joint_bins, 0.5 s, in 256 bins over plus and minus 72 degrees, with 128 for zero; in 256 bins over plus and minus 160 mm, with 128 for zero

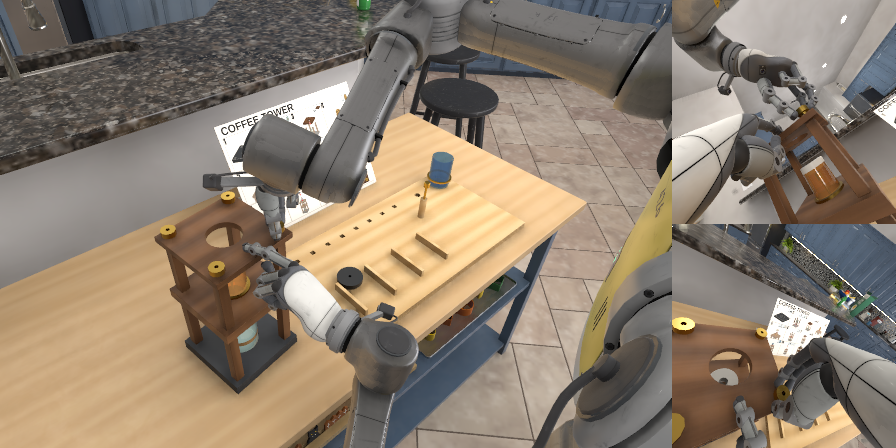R joints 94 24 -93 107 73 -102 153, 592 22 323, 0 1 -100, 64 -77 0, 19, tips 16 33 134, 26 66 136, 8 70 136, -12 46 60. L joints 18 29 -64 105 -72 -73 98, 568 91 251, 87 6 -49, -48 -4 -87, 0, tips 27 -85 102, 31 -119 131, 5 -44 70, -11 -40 63. Torso joints 862. Base. Camera 186 463 836, 42 -64 -65, -83 -56 2

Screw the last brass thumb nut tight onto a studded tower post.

125 154 117 151 82 182 51 75 127 124 128 128 134 128 127 133 128 129 126 134 128 128 128 129 128 128 128 0 128 128 128 127 129 128 128 128 128 128 128 128 127 128 128 128
